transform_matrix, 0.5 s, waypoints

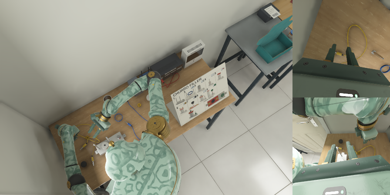R 395 -74 258, 23 81 -54, 96 -26 1, 32. L 550 -9 107, 16 0 -99, -21 -98 -3, 32. Base. Camera -107 35 1624, 22 -31 -92, -87 -48 -5
right matrix: 0.131 0.965 0.228 0.395 0.525 -0.263 0.810 -0.074 0.841 0.014 -0.541 0.258; gripper: 0.032
left matrix: 0.965 -0.208 0.163 0.550 -0.211 -0.978 -0.001 -0.009 0.159 -0.033 -0.987 0.107; gripper: 0.032
base: 0.000 0.000 0.000

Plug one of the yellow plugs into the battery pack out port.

right matrix: 0.031 0.997 0.074 0.376 0.523 -0.079 0.849 -0.054 0.852 0.013 -0.524 0.273
left matrix: 0.931 0.330 0.159 0.531 0.321 -0.944 0.079 -0.008 0.176 -0.023 -0.984 0.093
